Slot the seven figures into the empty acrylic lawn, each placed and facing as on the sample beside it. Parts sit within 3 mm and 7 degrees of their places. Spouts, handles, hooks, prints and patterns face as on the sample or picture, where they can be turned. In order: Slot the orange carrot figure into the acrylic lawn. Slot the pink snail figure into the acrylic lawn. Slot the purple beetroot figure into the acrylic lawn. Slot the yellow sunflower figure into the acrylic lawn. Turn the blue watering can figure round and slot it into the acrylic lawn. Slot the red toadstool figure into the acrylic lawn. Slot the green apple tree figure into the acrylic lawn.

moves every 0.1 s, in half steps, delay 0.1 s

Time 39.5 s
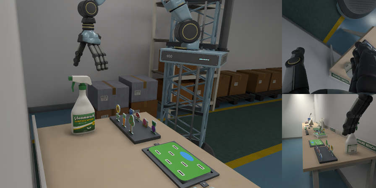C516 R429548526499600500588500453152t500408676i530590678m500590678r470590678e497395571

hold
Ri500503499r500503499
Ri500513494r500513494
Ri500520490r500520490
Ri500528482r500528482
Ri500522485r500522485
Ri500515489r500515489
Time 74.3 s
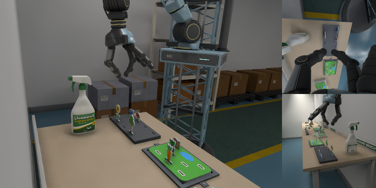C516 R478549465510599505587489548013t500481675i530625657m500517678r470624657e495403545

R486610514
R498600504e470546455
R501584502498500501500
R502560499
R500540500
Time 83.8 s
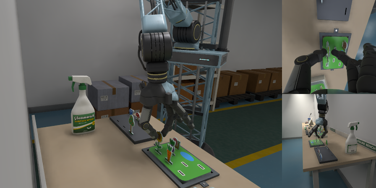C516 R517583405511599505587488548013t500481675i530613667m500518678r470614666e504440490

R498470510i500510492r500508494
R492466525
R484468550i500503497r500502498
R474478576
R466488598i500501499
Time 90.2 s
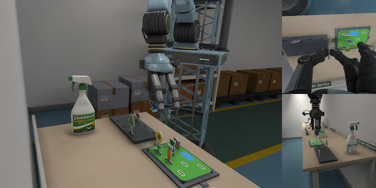C516 R516565432504599489534489406000t500489675i530596676m500508677r470595676e532404507

R539512424498572501500
R540516423498572501500
R540518423498572501500
R537522423498570501500
R537528425498570501500
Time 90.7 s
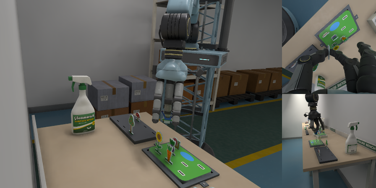C516 R527569411497599489467489406000t500489675i530596676m500508677r470595676e556414489

R537534425498568501500
R537542428500568503500
R532550435500560503500
R528556446498550501500
R518554459498538501500
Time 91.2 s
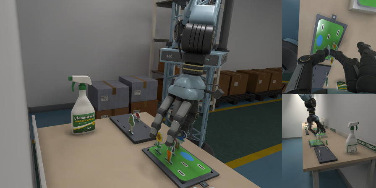C516 R535577394491599493424489435000t500489675i530596676m500508677r470595676e572428477

R511550475498524501500
R507540486498512501500
R502528496
R500514500
hold
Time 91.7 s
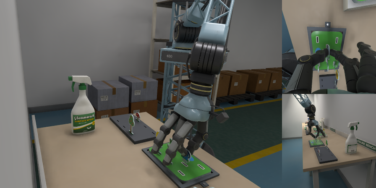C516 R538589388489599494413488452000t500489675i530596676m500508677r470595676e577440470

hold
hold
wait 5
R500502503
R501504504
R501504504
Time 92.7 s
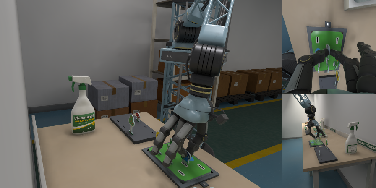C516 R538590389489599494413488452000t500489675i530596676m500508677r470595676e577440470

R501504502
R500504500
R500506500
R500506500
R500506500
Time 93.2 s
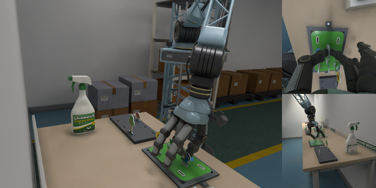C516 R538591389489599494413488452000t500489675i530596676m500508677r470595676e577440470

R500506500
R498508501
R498510501
R498512501
R501514502
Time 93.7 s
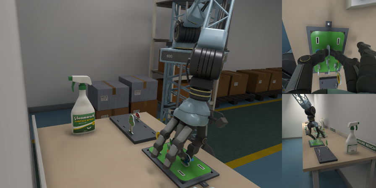C516 R538592389489599494413488452000t500489675i530596676m500508677r470595676e577441469

R501514502
R498514501
R498512501
hold
hold
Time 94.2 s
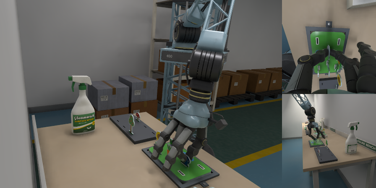C516 R538594389489599494413488452000t500489674i530596676m500509677r470595676e577442468

R498516501
R498518501
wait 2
R500512503
R500508503t500517491i500499500m500471484
R498504501t500506498m500489496
R498502501t500499500i500501500m500499500
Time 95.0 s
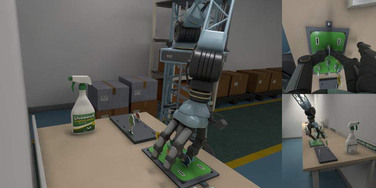C516 R538594389489599494413488452000t500489674i530595676m500509677r470595676e577442469

R498502501i500501500m500501500
hold
Rt500500499m500500499
Rt500497499m500502499
R500500500t500493500i500509495m500506499r500510495
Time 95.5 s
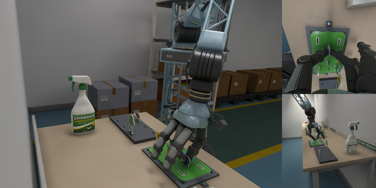C516 R538594389489599494413488452001t500487674i530596676m500511678r470595676e577442469

Rt500491501i500516491m500508500r500519489
Rt500494502i500521487m500505501r500520488
R500494500t500498501i500519487r500519488
R500482500i500513490
R500466503i500508493r500509493
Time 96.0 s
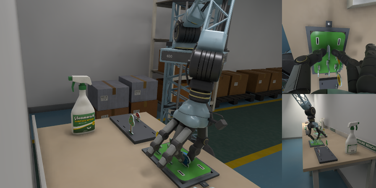C516 R538593389489599494413488452015t500480676i530618663m500518678r470618663e577442469

R496450508e508466519
R489440525i500504496
R478436549i500503497
R465446573r500501499
R457458590
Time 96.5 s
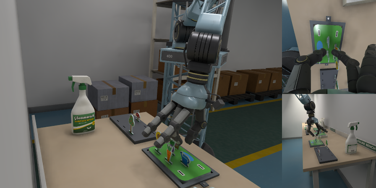C516 R535580395489599493413487452015t500480675i530620661m500518678r470624658e577432474

R454476598502500499500i500503497
R453486603
R452496605i500503497
R453500603502502499500i500503497
R453504603i500503497
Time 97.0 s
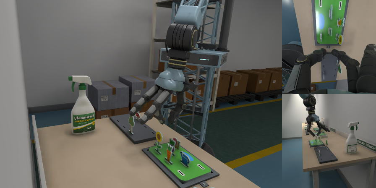C516 R524575420490599493413488452014t500480675i530618663m500518678r470625657e569416485

R453506603
R453506603
R453508601
R452510602502500499500i500506495
R455514599
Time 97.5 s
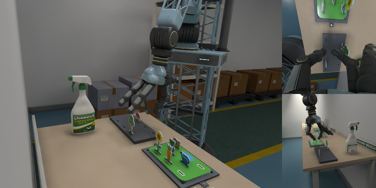C516 R512577446490599494413488452014t500480675i530616665m500518678r470625657e556408494

R457516595
R462520586502500499500i500505496
R468522571i500505496
R475524552i500505496
R486522530i500504496
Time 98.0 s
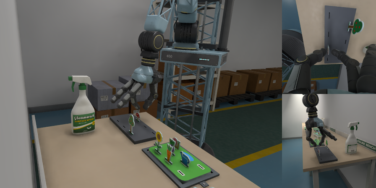C516 R502582467491599494413489452014t500480675i530621660m500518678r470625657e540405501

R494518515
R498510504
R500504500
hold
hold
hold
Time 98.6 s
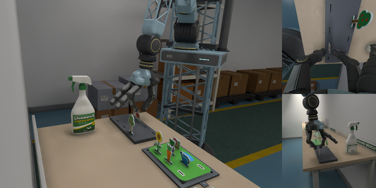C516 R501585470491599494413489452014t500480675i530624657m500518678r470625657e535407501

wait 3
R499502498
R496504498
R494506499
R494508499
R497512500
R497516500
